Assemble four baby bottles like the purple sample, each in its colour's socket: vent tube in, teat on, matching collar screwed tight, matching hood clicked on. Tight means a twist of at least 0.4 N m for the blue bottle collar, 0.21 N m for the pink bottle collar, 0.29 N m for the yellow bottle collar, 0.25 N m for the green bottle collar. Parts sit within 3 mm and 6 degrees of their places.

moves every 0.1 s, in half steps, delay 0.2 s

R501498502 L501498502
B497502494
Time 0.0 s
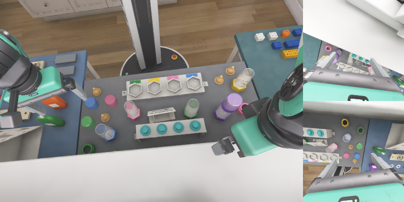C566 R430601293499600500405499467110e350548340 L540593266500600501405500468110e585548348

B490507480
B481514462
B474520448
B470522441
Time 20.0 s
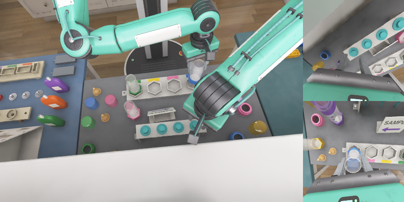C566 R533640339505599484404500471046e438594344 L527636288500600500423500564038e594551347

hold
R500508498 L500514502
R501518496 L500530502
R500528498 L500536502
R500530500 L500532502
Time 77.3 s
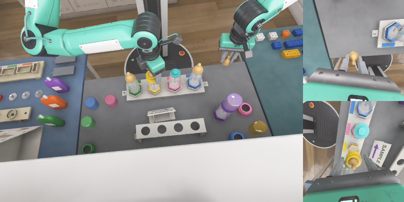C566 R490637335500600500547500412065e401598351 L568652359500600500401500517026e641553393

R444412484502434499500e437388457 L386442496e427506403
R404448472505410497503 L389442474e418496401
R385492467507396498500 L397444449e418484409
R387522467505392497500 L406446431
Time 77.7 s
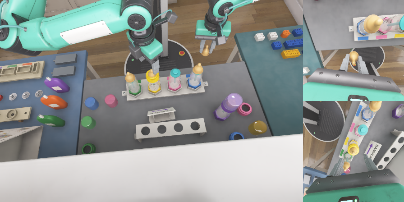C566 R485618334501600500569500428065e395580342 L542638363500600500401500517026e629554374

R395538465504390499500 L415452419
R403542461504390501500 L422462416500500502500
R408544454506390501500 L441486431
R416544448505390503500 L462508453
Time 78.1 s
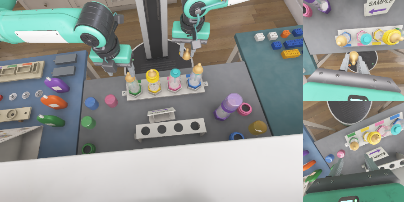C566 R462621326501600505600500498068e373571350 L521627349501600500401501517026e611551357

R424544440503390503500 L483512479
R431542431501390504500
R437542422501390504500
R443544414501388504500e512486485
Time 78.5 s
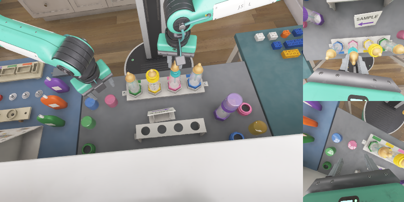C566 R443631315494600507571499571068e366567354 L511627338500600500401500517026e602551351

R452546403499388506500
R458544397497390505500
R460546389497392505500
R462546389497398505500
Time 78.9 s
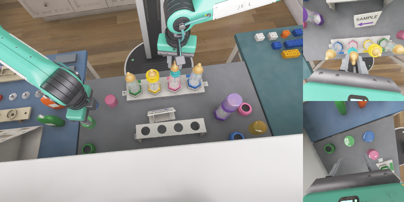C566 R430641297487599500497499600068e367564352 L511627338500600500401500517026e602551351

R470538408495420503500
R480526433496444501500
R490512465496470501500
hold
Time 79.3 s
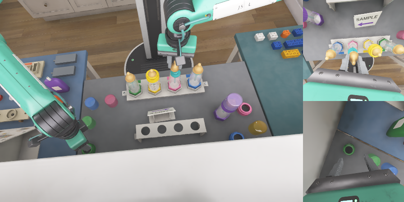C566 R421651274488599490432499574068e373565348 L512627338500600500401500517026e602551351

hold
hold
hold
hold
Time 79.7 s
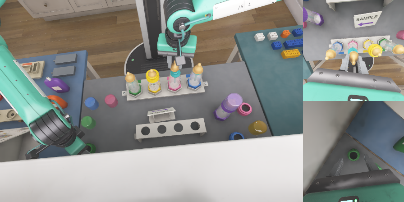C566 R420652269489598487423500564068e374566347 L512627338500600500401500517026e602551351

R504498501
L504500501
R503498503
hold
hold
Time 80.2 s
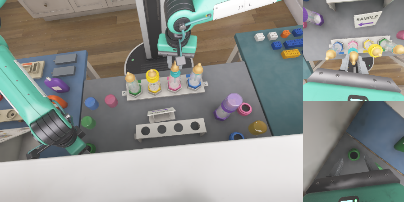C566 R420652269489598486423500564068e374566347 L512627338500600500401500517026e602551351

hold
R501522502 L503514505
R503548503 L505530505
R503562503 L503536503
R504556501500500500500 L502532500e496516501
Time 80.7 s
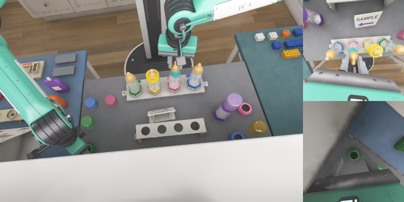C566 R420654269489598486423500564068e375567347 L512628338500600500401500517026e602552351

R501538504 L501524502e496508499
R501516502 L501514502
L501512504
hold
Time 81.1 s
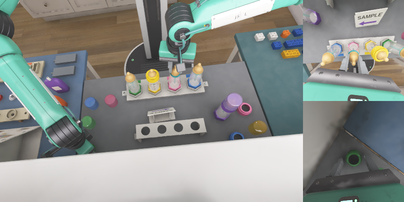C566 R421666270489599487423500564068e379572346 L512634338500600500401500517027e602555352

hold
R500498502500500500477
hold
R501498502
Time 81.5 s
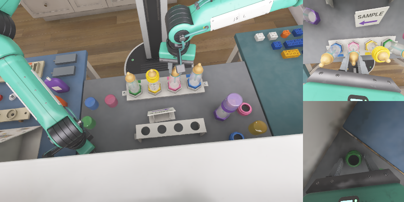C566 R421667270489598487423500564068e379573346 L512636338500600500401500517027e602556352

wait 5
R500496502
L502498500500500500496
L502498500500500500509
L501498502500500500509
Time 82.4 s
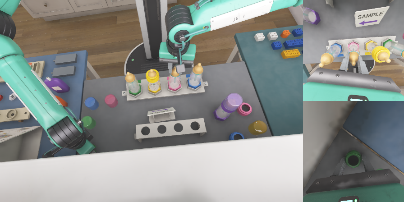C566 R420667270489599487423500564051e379573346 L512636338500600500401500517027e602556352

L500500502500500500509
L500500502500500500509
hold
L501498502500500502509
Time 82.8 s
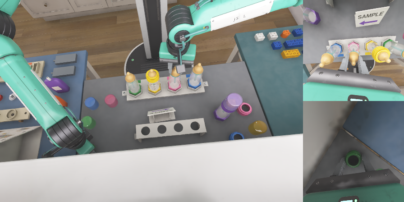C566 R420667270489599487423500564051e379573346 L512636338500600500401500517029e601556352

hold
hold
R501478502500498500500 L501498502500500500514
R504454507500492500500
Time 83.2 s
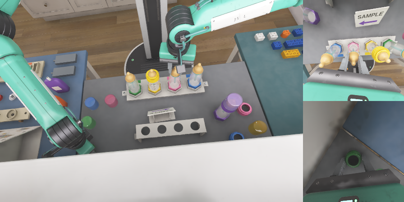C566 R420667270489599487423500564051e379573346 L512636338499600500401499517029e602556352

R515426522500478500500
R530408543500464500500 L501496502
R542404562500454500500 L501480502
R551412575500450500500 L501460502
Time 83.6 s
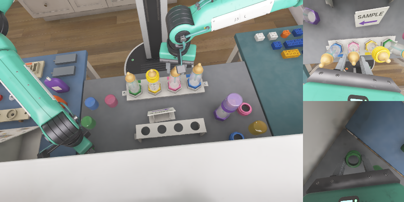C566 R422658271490598486419500558051e375568347 L512636338499600500401499517043e602556352

R558420581502446500500 L504432501
R561424584502442500500 L514416495
R563426586502438500500e484464504 L542432480
R562428588502438500500e487466503 L573464465500500500525
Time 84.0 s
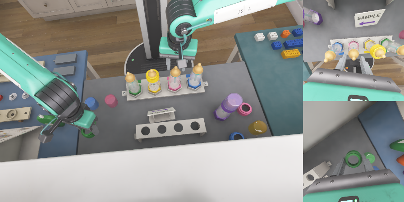C566 R432640286496598483403500526051e366559351 L513628338499600500401499517043e603552352

R562426588502438500500e494468499 L591492457
R563426586500438500500e499472496 L594512456
R563426586500438500500e504472491 L582538461
R562432588502438500500e512472485 L566560469499500498500
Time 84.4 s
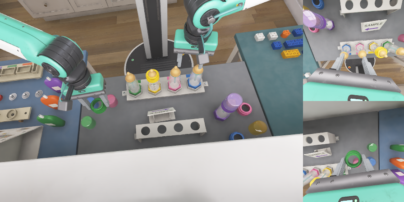C566 R445624303503598483402500481051e362552352 L526619331499600500401499517068e614546358

R563448592502440500500 L539562483
R563476594502442500500 L516550494498498500497
R553530577500446500500 L510514492496492501496
R536578552500452500500 L517478482492486500500
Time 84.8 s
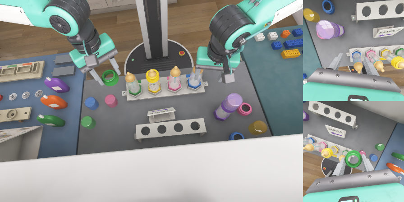C566 R459611322510598486420500440051e364546350 L539630324499600500402499517068e621549364

R519586530500464498500 L533446459487478501497e519468513
R507566514500476498500 L549434438481474501504
R500536506500488500500 L562444419477478500500
L572468411476486498500
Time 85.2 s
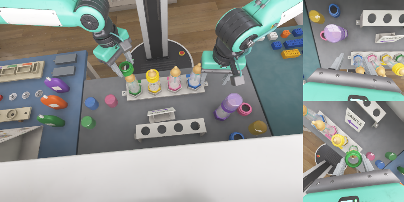C566 R467623333514599490445500416051e369553347 L544627320499600495400500507061e623548366

L577494408476496498500e515498516
R500498500500500500500 L578514410475506500500e516504518
L579538423475518500500
L575560440477528500500
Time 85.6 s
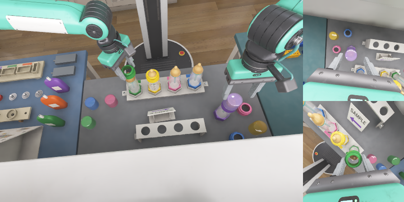C566 R468627334515599491450500414051e369556347 L558620301500598478400500497068e628544371

L563582456481542501500
L548596467487554501500
L515604473494562499500e477548484
L484600473501564496500e454548460
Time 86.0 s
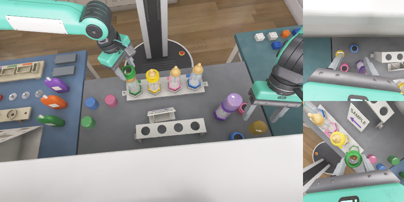C566 R468627334515599491450500414051e369556347 L573632286493593464401499516068e631550376

L459568473508554494500e441536446
L452530480512540493500
L466504489508522494500
hold
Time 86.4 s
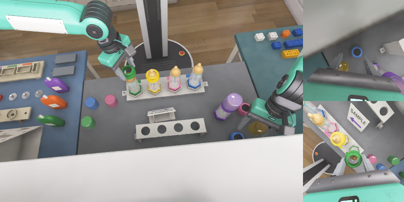C566 R468627334515599491450500414051e369555347 L573652280480594471417500556068e624559370

L499498504
hold
hold
hold
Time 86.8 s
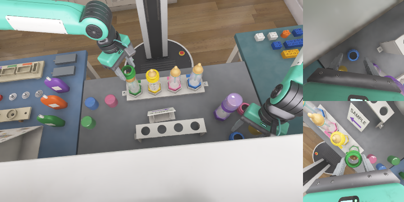C566 R468627334515599491450500413051e369555347 L568653278480595476423500564068e620559366

L498498501
R498500501
hold
hold
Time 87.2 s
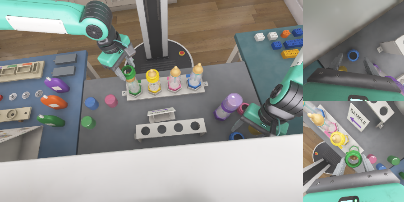C566 R467627334515599491450500414051e369555347 L568653278480595476423500564068e620560366

hold
R500516500 L498524501
R500534500 L495550503
R500542502 L495564503
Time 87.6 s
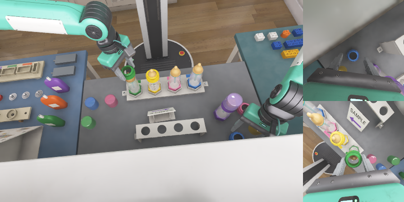C566 R467628334515599491450500414051e369555347 L568653278480595476423500564068e620560366

R500538500 L498556500
R500528502 L500538502
R500516502 L500518502
R500510502
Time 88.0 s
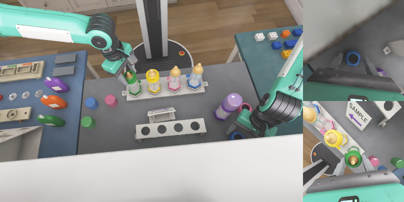C566 R467636333515599492450500413051e370560348 L568666278480595477423500564068e616567365

hold
hold
L500498502500500500477
L500498502
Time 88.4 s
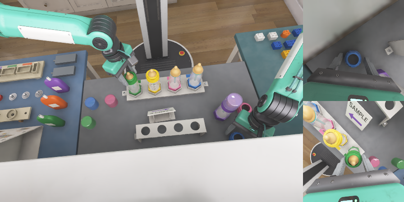C566 R467637333515598491450500413051e370561348 L567667278480595476423500564068e615569365

hold
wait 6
L501498502
hold
hold
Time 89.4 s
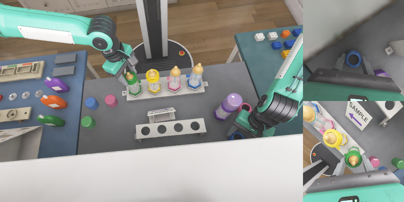C566 R467637333515599491450500413051e370561348 L567667278480595476423500564051e615569365

hold
R498502501500500500517 L500478502e503484495
R498500501 L503456503498498501500
R500498502 L522426512492490506500
R501496502500498502500 L539402526487478509500
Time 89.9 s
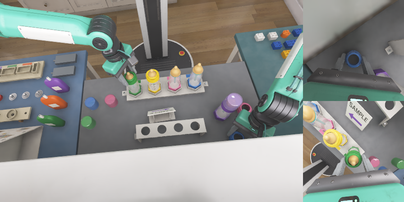C566 R467637333515599491450500413057e370561348 L568666279480595476423500564051e615567365

R503496505504486509500 L541384535485460509500
R501498504508474517500 L529384540488446507500
R502498500509468521500 L506386543493434504500e544466548
R500500500507468520500e546480466 L486390548500426502500e522478526
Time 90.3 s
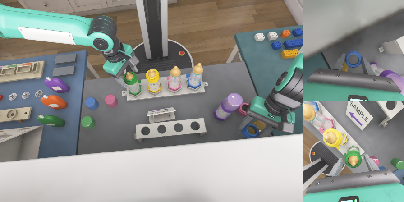C566 R467638333514599492451500413068e372560347 L573650282480592467416500554051e629557375

R500498500505480514500 L464402559504424501500e504482501
R498498501501494504476 L445420571506428501500e487484478
L429442583508438500500
L419460591512446503500
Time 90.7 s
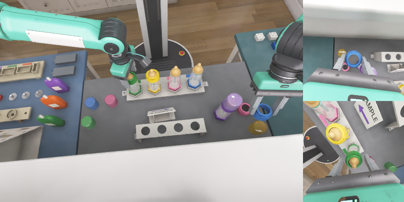C566 R468637333500600500472500404068e379557341 L573624293499591458400499501051e636550382

L416480596512452503500
L413492598511458505500e455514449
L412504597511462505500
L413514598511462505500
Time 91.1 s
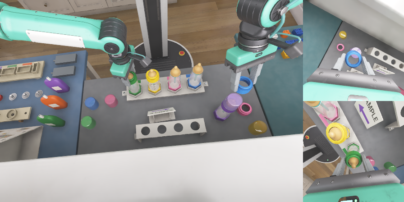C566 R468637334500600500473500404051e379557341 L559615309513593465407499464051e631550375

L420534595507462504500
L431548586503462503500e441558463
L457554557500468500500e453548474
L481548528499478498500
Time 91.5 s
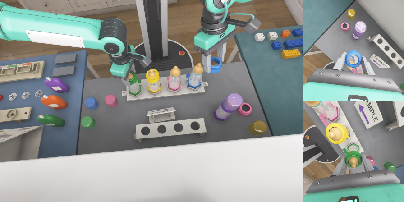C566 R468637334500600500473500404051e379557341 L540618332519595476424499436051e620557365

L495528511
L501508504500496500500
hold
L500498502500500500500
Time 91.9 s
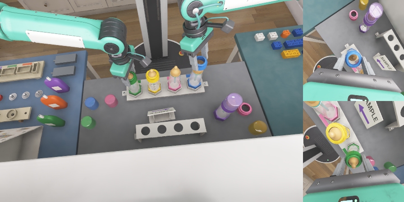C566 R468637333500600500473500404051e379557341 L534627340524595480436500424051e613565362

R500500500500504500500 L500502502
R500500500500534500500 L500518500
R501502502500568500500 L500534498
R500502502500596500500 L500540500
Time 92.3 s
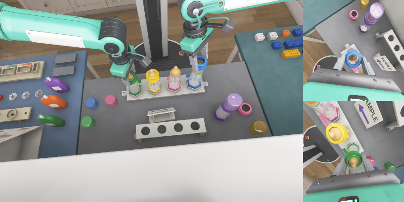C566 R468637333500600500472500404051e379557341 L534628340524595480436500423051e613566362

R500502502500614500500 L500536500
R501502502500622500500 L500526502
R501502502500622500500 L500516502
R501502502500622500500 L500508502
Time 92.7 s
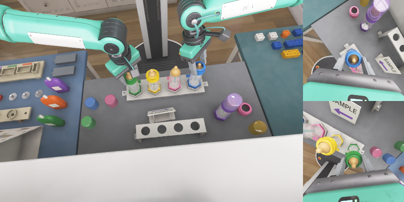C566 R467637333500600500420500441051e378561343 L534635339524595480436500423051e612570363

R501502502500622498500
R501502502500624498500
R501502502500624498500
R503502503500622498500
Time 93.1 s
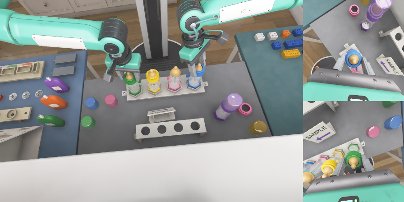C566 R467638333499600500401499515051e378568345 L534637339524595480436500423051e612571363

R503502503500622498500e500528515
R504502501500622498504
R504502501500622498500
R504502501500622500500
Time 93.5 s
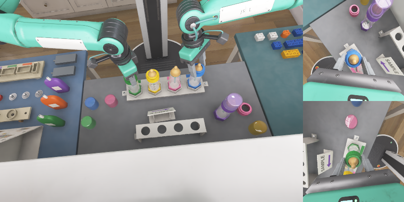C566 R467638333499600500450499587051e377574348 L534637339525595480436500423051e612571363

R501502502500622500500
R501502502500624500500
R501502502500624498500
R503502503500622498500
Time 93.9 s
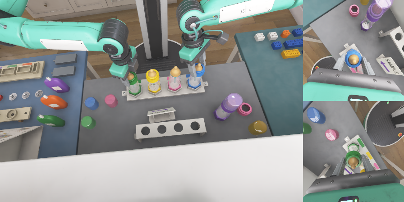C566 R467638333499600500546500589051e378581352 L534637339524595480436500423051e612570363

R503502503500622500500
R504502501500622498500
R504502501500622498500
R504502501500622498500
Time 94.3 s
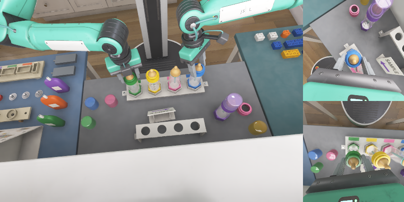C566 R467638333499600500598501519051e379590357 L534637339525595480436500423051e612570363

R504502501500624498500
R504502501501624496500e514540528
R504502501499618498500
R502502500499590498500
